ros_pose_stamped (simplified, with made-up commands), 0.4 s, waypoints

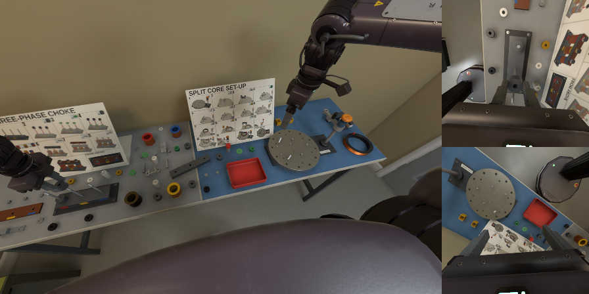R 465 -351 314, 0 0 -100, -63 78 0, 110. L 477 486 163, 0 0 -100, 100 -1 0, 31. Base. Camera 126 -16 710, 55 -14 -82, -24 -97 0
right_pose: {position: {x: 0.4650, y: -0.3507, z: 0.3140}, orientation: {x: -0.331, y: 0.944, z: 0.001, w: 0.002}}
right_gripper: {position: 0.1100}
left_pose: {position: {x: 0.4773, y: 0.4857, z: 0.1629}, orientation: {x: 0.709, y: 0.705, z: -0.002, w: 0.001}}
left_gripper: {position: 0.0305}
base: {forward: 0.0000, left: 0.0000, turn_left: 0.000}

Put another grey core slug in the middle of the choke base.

right_pose: {position: {x: 0.4646, y: -0.3512, z: 0.3140}, orientation: {x: -0.331, y: 0.944, z: 0.002, w: 0.002}}
left_pose: {position: {x: 0.4774, y: 0.4859, z: 0.1235}, orientation: {x: 0.709, y: 0.705, z: -0.001, w: 0.001}}
left_gripper: {position: 0.0215}
base: {forward: 0.0000, left: 0.0002, turn_left: 0.000}
